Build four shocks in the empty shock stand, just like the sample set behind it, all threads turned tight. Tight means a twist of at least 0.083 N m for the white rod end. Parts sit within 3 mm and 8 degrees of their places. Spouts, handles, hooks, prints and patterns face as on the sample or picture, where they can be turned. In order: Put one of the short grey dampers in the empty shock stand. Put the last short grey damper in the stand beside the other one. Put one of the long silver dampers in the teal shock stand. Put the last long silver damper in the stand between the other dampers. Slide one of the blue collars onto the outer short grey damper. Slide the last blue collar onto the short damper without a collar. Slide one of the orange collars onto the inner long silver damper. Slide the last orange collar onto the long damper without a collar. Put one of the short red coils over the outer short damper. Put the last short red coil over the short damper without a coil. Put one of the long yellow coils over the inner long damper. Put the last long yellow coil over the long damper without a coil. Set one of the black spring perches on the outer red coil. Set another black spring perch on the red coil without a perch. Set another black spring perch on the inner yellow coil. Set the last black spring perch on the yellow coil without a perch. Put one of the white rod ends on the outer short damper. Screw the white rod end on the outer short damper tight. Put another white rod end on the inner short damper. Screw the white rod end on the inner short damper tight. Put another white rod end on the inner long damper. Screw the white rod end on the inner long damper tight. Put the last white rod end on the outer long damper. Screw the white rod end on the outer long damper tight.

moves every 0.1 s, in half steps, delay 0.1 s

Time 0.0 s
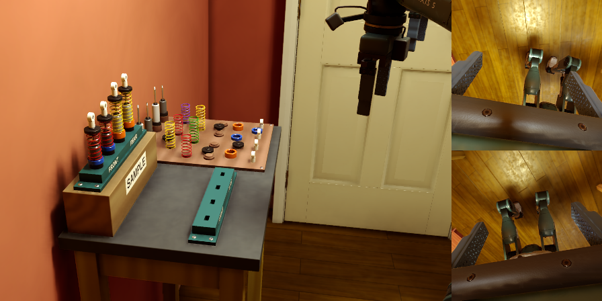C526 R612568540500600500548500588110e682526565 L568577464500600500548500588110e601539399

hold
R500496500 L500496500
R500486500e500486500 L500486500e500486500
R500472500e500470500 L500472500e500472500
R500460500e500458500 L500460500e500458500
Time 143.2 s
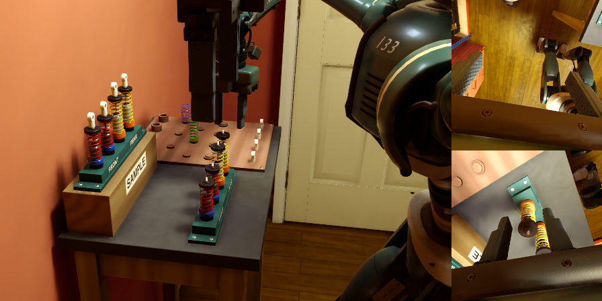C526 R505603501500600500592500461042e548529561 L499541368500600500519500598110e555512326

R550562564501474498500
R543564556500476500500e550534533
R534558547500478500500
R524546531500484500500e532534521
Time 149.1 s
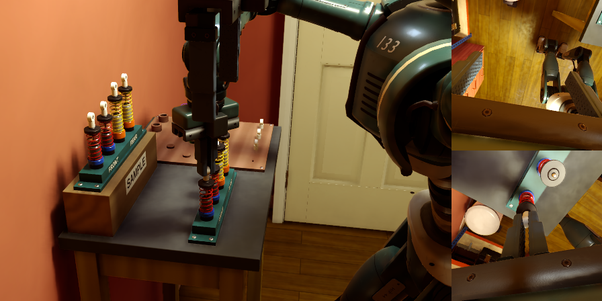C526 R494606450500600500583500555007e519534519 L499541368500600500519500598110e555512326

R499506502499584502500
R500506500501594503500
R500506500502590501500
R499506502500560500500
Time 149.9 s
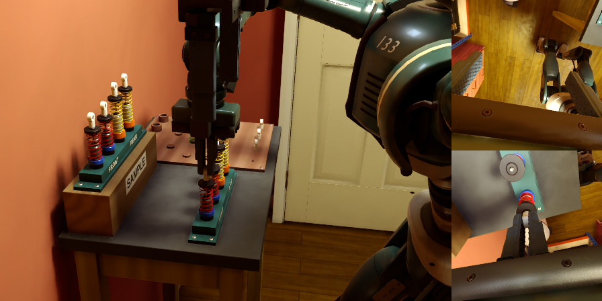C526 R494606450500600499598499478007e520532519 L499541368500600500519500598110e555512326

R498506499502454501500
R499506502500426500500
R502504501500406500500
R502504501500394500500
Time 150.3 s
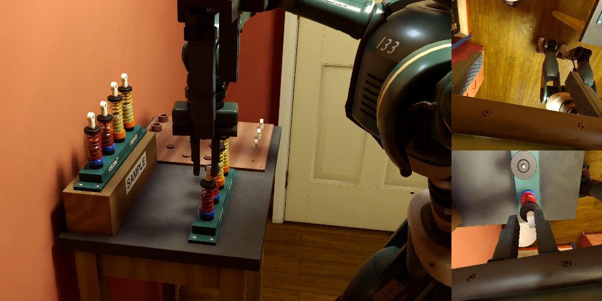C526 R493606450500600500600500507024e520532519 L499541368500600500519500598110e555512326

R500504500500392500500
R500504500501392498500e497516505
R502504501501394498500
R500504500501394498500
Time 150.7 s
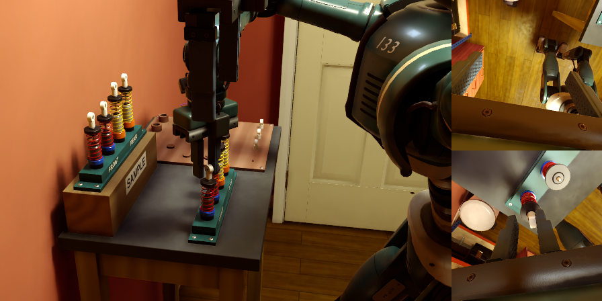C526 R493606450499600499568501573024e519536520 L499541368500600500519500598110e555512326

R500504500500394500500
R500504500500392500500e498512504
R502504501499392497500
R502502501499394497500
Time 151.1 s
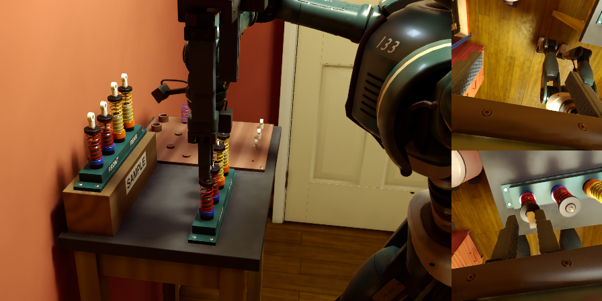C526 R493606450499600499499501600024e519539521 L499541368500600500519500598110e555512326

R500500500500394500500
R500500500500394500500
R500500500500404500476e500504500
R500500500500458500500
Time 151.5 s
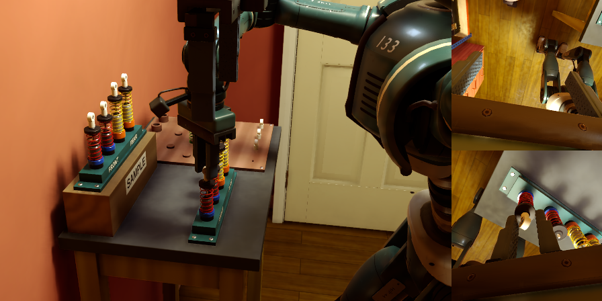C526 R494607450500600499431501572024e518542522 L499541368500600500519500598110e555512326

R500500500500520500500
R500500500500568500500
R500500500500594500500
R500500500500604500500
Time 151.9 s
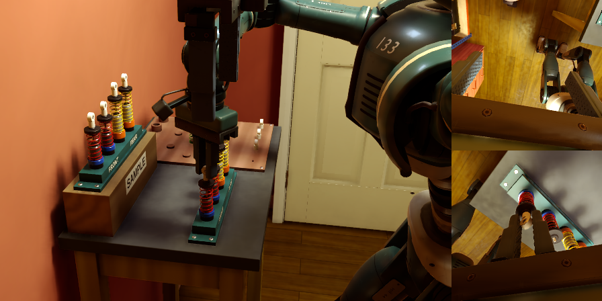C526 R494607450501600499431501573016e519541521 L499541368500600500519500598110e555512326

R500500500502604501500
R500500500502606501500e501484494
R500500500499606502500
R500500500499606502500
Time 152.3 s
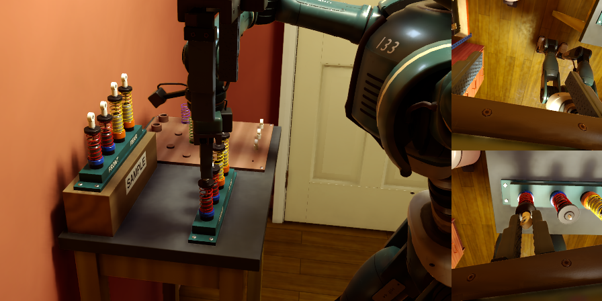C526 R494607450500600499500501600015e519539521 L499541368500600500519500598110e555512326

R497500501499606502500
R497500501502606501500e504478493
R498500499502606501500
R498500499501606503500
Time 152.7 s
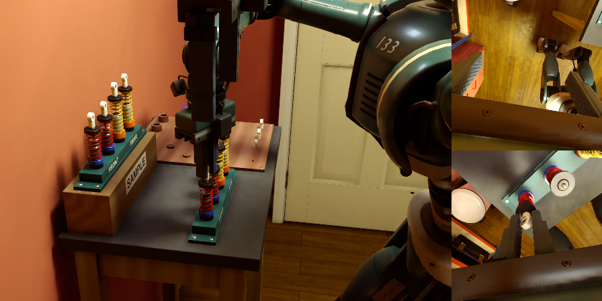C526 R494607450501600499569500573015e519536520 L499541368500600500519500598110e555512326

R497498501501604503500
R497498501501606503500
R497500501501598503500
R499500502501564503500
